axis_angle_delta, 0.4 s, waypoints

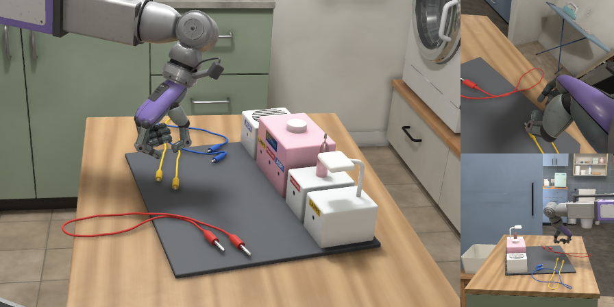R 559 -277 92, 21 -9 -97, -91 -37 -16, 6, tips 17 30 104, 18 65 105, 7 36 87, -9 31 78, -18 32 71. Base. Camera 541 -1441 675, 10 89 -44, 99 -9 4

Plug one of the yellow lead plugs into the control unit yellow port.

position: 1.9 5.0 -6.2; rotation: -0.05 0.07 -1.00 26.6; gripper: 0.6; thumb: 0.0 0.0 0.0; index: -0.1 0.0 0.0; middle: 0.0 0.0 0.0; ring: 0.0 0.0 0.0; little: 0.1 0.0 0.0
base: 0.0 0.0 0.0
